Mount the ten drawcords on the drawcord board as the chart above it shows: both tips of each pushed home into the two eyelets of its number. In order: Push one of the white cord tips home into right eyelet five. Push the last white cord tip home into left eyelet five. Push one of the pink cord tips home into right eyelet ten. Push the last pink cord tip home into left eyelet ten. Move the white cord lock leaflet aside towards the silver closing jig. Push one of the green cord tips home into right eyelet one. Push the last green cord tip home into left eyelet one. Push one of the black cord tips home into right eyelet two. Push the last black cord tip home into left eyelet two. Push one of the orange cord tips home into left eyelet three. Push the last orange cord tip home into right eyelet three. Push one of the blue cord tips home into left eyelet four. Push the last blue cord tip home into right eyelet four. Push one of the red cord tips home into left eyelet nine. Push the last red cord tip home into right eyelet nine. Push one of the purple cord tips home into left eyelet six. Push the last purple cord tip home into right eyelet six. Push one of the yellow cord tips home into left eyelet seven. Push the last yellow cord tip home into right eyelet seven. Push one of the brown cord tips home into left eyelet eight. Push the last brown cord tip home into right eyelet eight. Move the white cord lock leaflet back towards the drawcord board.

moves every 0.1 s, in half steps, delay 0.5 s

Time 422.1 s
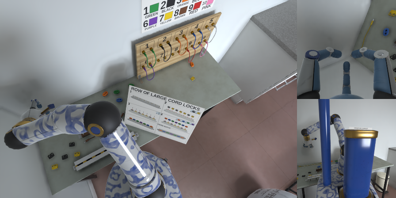C566 R381683307470573562514567427028t500478633i519511632m481511632e474604276

R515544530468548531500
R519558536459564538500
R522564539455574541500e506538544
R521568543455580539500e505546546
R521568543457582535500e504546542
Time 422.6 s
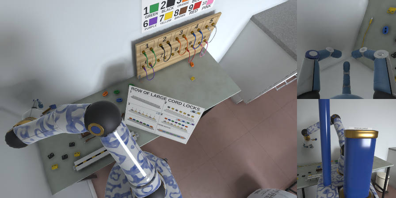C566 R381686308471575560503563423028t500478633i519511632m481511632e474606278

R522566541458584530500e502548538
R522566541460586528500
R522568541461588526500
R520568541463590522500
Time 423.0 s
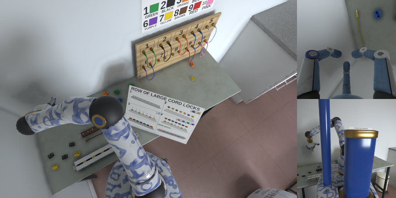C566 R385698315477584549449532420028t500478633i519511632m481511632e475614286

R520568541466592517500e490562530
R522568541468592513500e490566528
R522568541471594508500e485568520
R520566541473594506500
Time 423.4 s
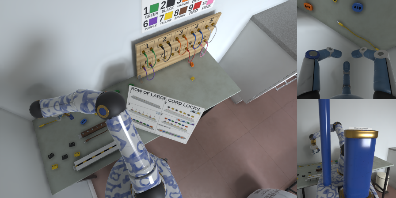C566 R390713324484593534407497463028t500478633i519511632m481511632e474624294

R517560536476586502500
R517552532480574499500
R511538523488554498500
R508524515494534499500
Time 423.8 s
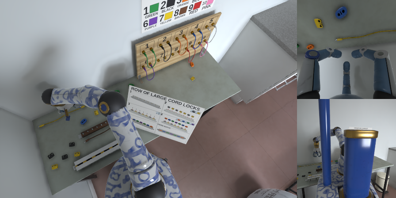C566 R395728332492598518406486532028t500478633i519511632m481511632e472638299

R503510506498514500500
R502502502500504500500
hold
hold
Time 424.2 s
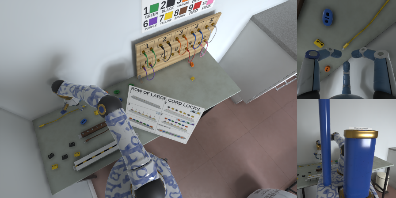C566 R398740339498600503441496581028t500478633i519511632m481511632e467651300

hold
hold
hold
hold
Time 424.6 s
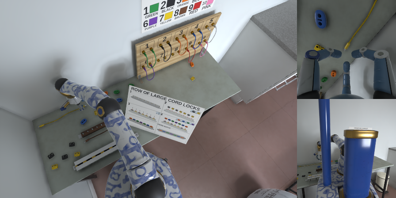C566 R399742340499600501450498587028t500478633i519511632m481511632e466653300

hold
R500514502
R499530506
R497548508
R497558507
R499550504500500500500
R500536502
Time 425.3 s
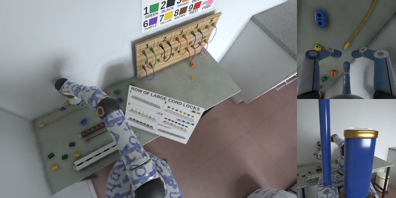C566 R399743341499600502450498587028t500478633i519511632m481511632e466653300

R500522502
R500514500
R500506500
hold
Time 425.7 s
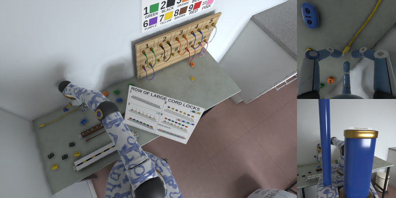C566 R399754342499600501450499587028t500478633i519511632m481511632e463662299

hold
Rt500504500i498499500m502499500
Rt500506500i496498500m504498500
hold
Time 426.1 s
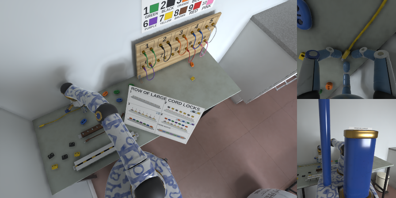C566 R399757342499600501450498587028t500478633i519511632m481511632e462665299

Rt500504500i496498500m504497500
Rt500503500i496497500m504497500
Rt500503500m504497500
Rt500504500i496497500m504498500
Rt500499500i501500500m504498500
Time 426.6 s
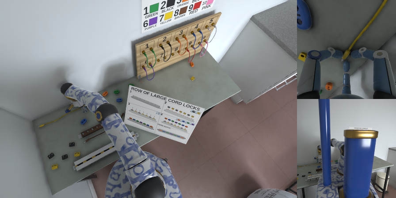C566 R399757342499600501450498587021t500483633i516510632m484510632e462665299

Ri501500500m504497500
Rm504497500
Rm504497500
Rt500501499i499499499m501499499
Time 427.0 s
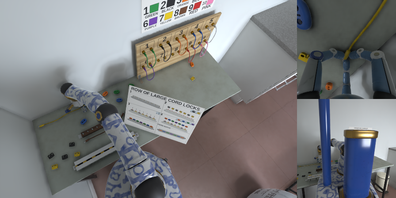C566 R399757342499600501450498587013t500486633i513508633m488507633e462664299

Rt500504498i496498498m502498497
Rt500506497i493496496m505497496
Rm505497496
Rm505496496
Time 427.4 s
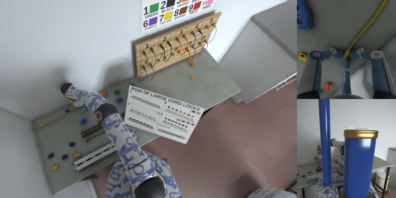C566 R399757342499600501450498587012t500484633i514508633m491506633e462664299

Rt500504498i499497499m502496498
Ri500497499
R500498500
R500488500m501496498
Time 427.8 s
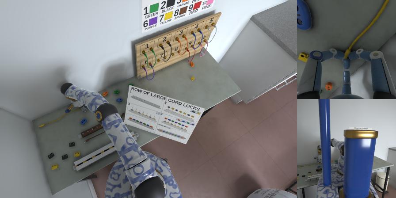C566 R399757342499600501450498587008t500486632i511508631m493506632e462665299

R500476500
R500470500
R500472500
R500482500
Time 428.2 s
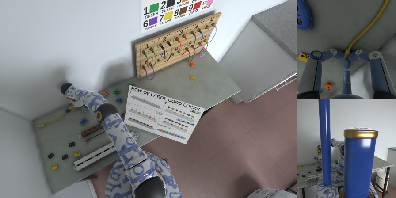C566 R399757342499600501450498587008t500486633i510507631m493506632e462664299

R502492500
Ri501496499m500495498
hold
R500498498
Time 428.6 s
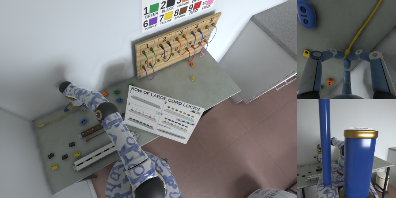C566 R398752342499600502450498587008t500486633i510507631m493506632e463661299

R501492496e509496505
R507486491
R518490483500496500500
R527500478
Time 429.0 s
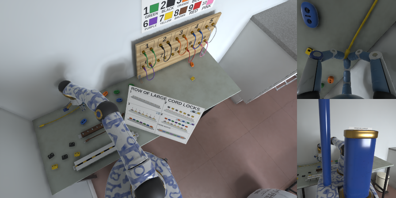C566 R399751342499600501450498587008t500486633i510507631m493506632e463660299

R532518483500496500500
R533530493
R529532504498498500500
R524528509
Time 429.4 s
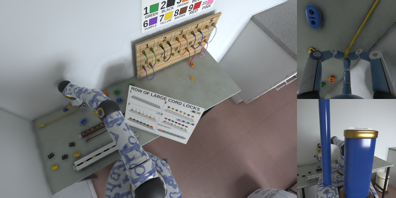C566 R400749340499600502449498586008t500486633i511507631m493505632e466656301

R515518508
R509510505
hold
hold
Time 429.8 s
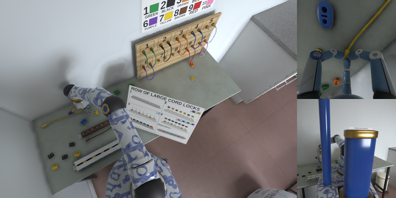C566 R407754338499600502448498585008t500486633i511507631m493505632e472654303

hold
Rt500502499i500498500m500498500
Rt500500499i499500500m501500500
Rt500499500i501501500m499500500
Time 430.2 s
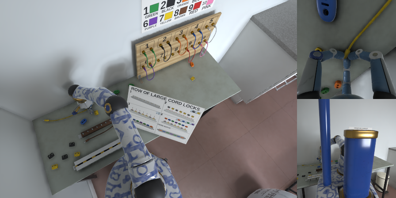C566 R409757340499600501447498585008t500486633i511507631m493505632e473656304

Rt500498500i502501500m498501500
Rt500497500i503501499m497501499
Rt500497500i503502500m497502500
Rt500495500i505502500m492504500
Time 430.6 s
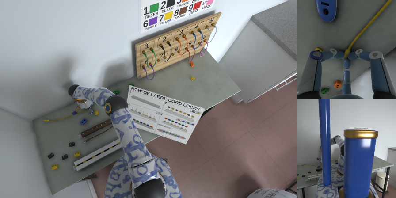C566 R409757340499600501447498585009t500485633i511507632m493506632e473656304

Rt500497500i504502501m492504501
Ri504501501
Rm496501501
hold
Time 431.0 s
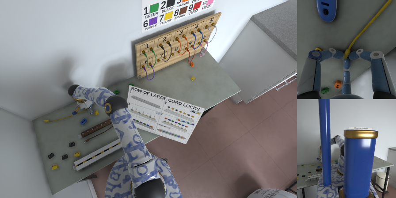C566 R409757340499600501447498585014t500482633i513508631m491507632e473656304

hold
R500498500
R500496500
R500488500
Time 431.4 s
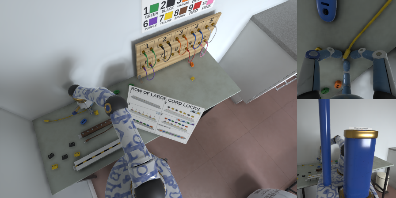C566 R409757340499600501447498585024t500479633i517510632m483511632e473656304

R500476500502498500500
R500468498501486496500
R497462496503470492500
R493466495504448487500e489490494
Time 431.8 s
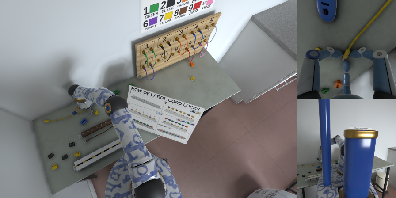C566 R409757340499600501447498585025t500479633i518510632m482510633e473655304

R491474491504428483500
R489480492501416478500
R488484490500414476500
R488484490498412474500
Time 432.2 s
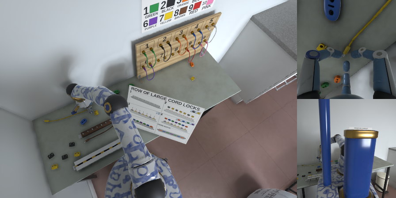C566 R409751339501600503439499579025t500479633i518510632m482510633e473651303

R488482490496412472500
R488484490492416471500e465518481
R490486489490420471500
R491488493490434475500
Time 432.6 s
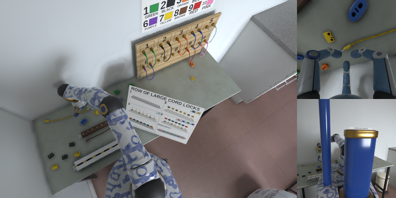C566 R407746338512599508406509533025t500479633i518510632m482510633e467651301

R493490495493454481500
R497496496496474488500
R500498498
hold
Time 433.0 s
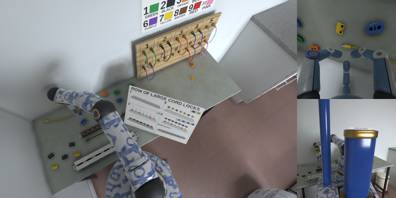C566 R405743336524596515408527471025t500479633i518510632m482510633e460654297

hold
R500500500500500500500
R502508502503498495500
R507524505510494488500
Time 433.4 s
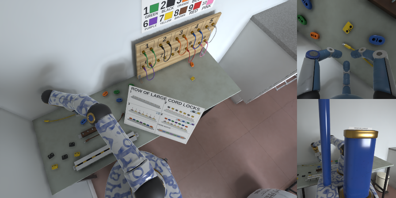C566 R404741335529594518420534450025t500479633i518510632m482510633e457655295

R509542507515490480500
R513556508518486473500
R511552508515488478500
R509540505510494486500
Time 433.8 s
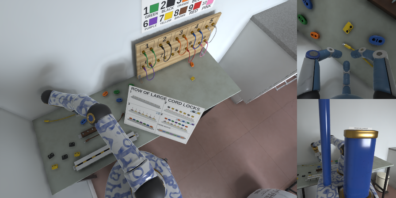C566 R404742335530594519421535450025t500479633i518510632m482510633e456655294

R507526503
R505520503
R502512502
hold
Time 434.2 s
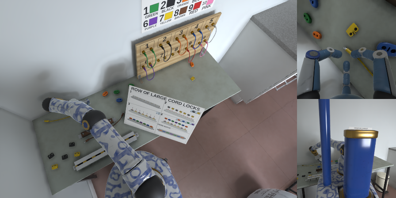C566 R407752338542585531432552449025t500479633i518510632m482510633e449665289

hold
R500504500t500504500i498500501m503499500
Rt500506500i496498500m504498500
R500506500m504498500
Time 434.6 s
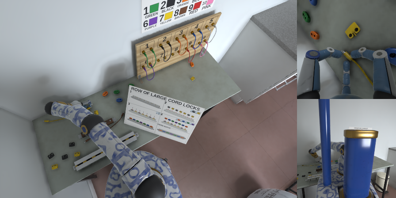C566 R408756338544584533433555450025t500479633i518510632m482510633e448669287

Rt500504500i495499500m505498500
R500508500t500504500i496499500m504498500
Rt500504500i496499500m505499500
Rt500504500i495500500m505499500
Rt500499500i500502500m505499500
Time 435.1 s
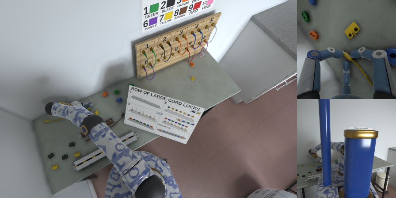C566 R408756338544584533433555450019t500483633i516508632m485508633e448669287

R500500500t500500499i499501500m501500500
R500492500498500502500t500502498i495499497m504498497
R498474498493500509500t500504498i494498497m505498496
R495458497490500514500t500504498i493497496m506497495e535452529
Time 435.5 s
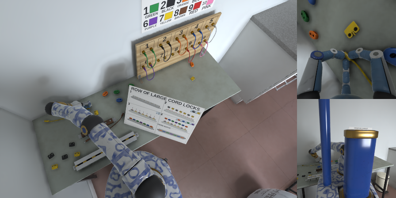C566 R408757338544584533433555450011t500487633i513505632m489506632e448669287

R494458499486500518500t500503498i493497495m507498495
R492470497486500518500t500503499i492497495
R496482499490500512500i491497494m509497494
hold
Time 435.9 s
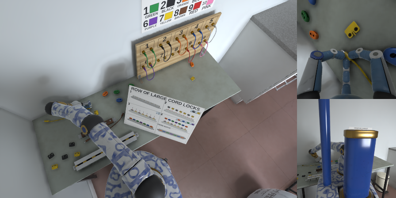C566 R408756338543585532433553449009t500488632i513506633m490505633e449666289

Ri490497494m509497493
hold
hold
R497490496500498500500
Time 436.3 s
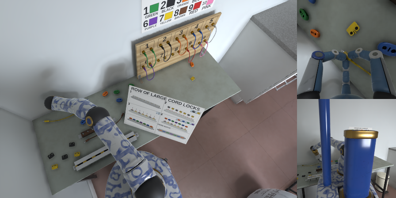C566 R406748337532591525427540445007t500491630i513505632m489504633e456658294

R495476493500496502500m510498493
R490450487501490504500t500501500
R485426482501486506500
R480402475503482506500
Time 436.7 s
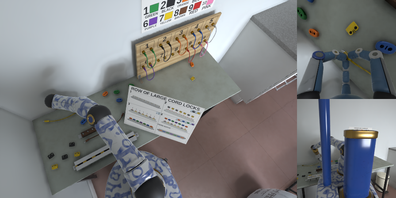C566 R406748337531592524427539444007t500491630i512505632m489504633e456658294

R475388469503480506500e523420493
R473382466503478506500
R470384464503474508500i490498493m510499493
R463390455505470509500
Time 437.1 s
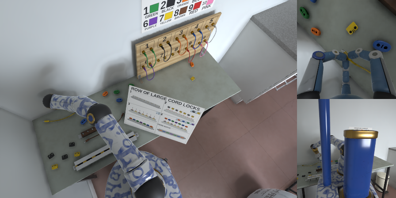C566 R404741335528593526429538441007t500491630i512505632m489504633e459649294

R458396448507464509500e520434473
R451404441511458508500e516440469
R446408435513456508500t500500501m511499493e513444466
R446408433517456508500e511446462
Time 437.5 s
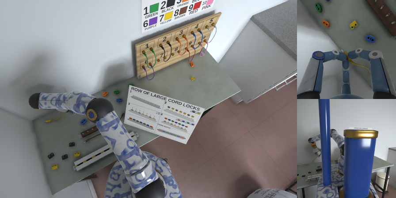C566 R399717329519593532437536431007t500491630i512505633m489504633e463631292

R448406437519456507500e511450462
R458400450519458503500e513454464
R470394462518462501500e517458467
R482388476516468498500e522460470
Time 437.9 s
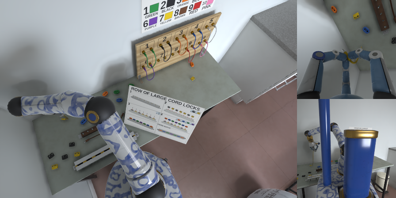C566 R389696318502591542456538419007t500491630i512506632m489504633e467618285

R494380489514472496500e525464474
R499376496513472494500t500499501e525466474
R502374500515474494500i489498493e521472475
R502374500515474494500e515476476
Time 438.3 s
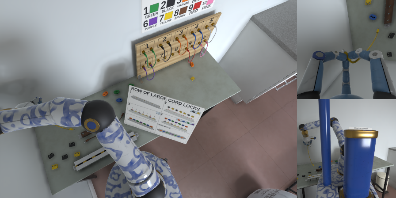C566 R378675306484584551481548415007t500491630i512506632m489504633e470608277

R502376500515476494500e509480476
R502384500515478494500m511500492
R502398500513480494500i490497493
R500426500511486494500
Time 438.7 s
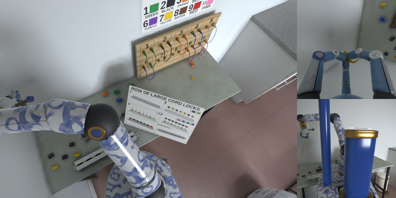C566 R377649304474579555501557418007t500491630i512506632m489504633e475601272

R500454502508492497500
R500478500504496499500m511499493
hold
R500498500
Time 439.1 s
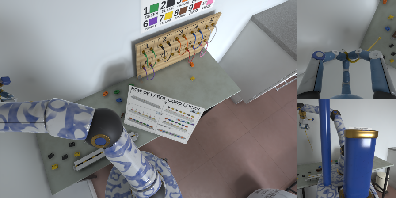C566 R377624304468575558518565426007t500491630i512506632m489504633e476597267

hold
hold
Rt500499501 B499498500
B497494500
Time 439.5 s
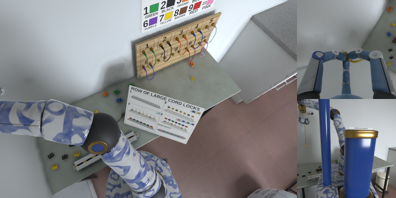C566 R377615304466573559523568430007t500491631i512506632m490505632e475597265

B495488500
B492481500
B489475500
B487470500
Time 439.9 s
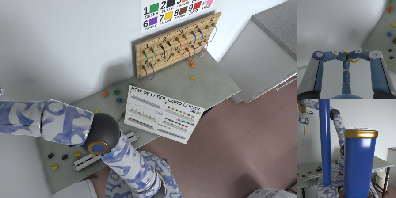C566 R377615304466573560523568430007t500491631i512506632m490505632e475597265

B485465500
B482461500
B480457500
B479453500
